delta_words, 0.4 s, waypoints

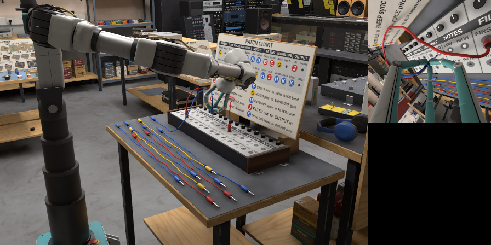R 118 475 1519, -25 79 56, -54 36 -76, 9, tips 0 -13 199, 6 3 198, -11 8 199. Base. Camera 607, -1 34 94, 100 2 0

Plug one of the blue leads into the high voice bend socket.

R right 2 down 15 away 1 close 9t500503499i498500500m505496499 B500500500
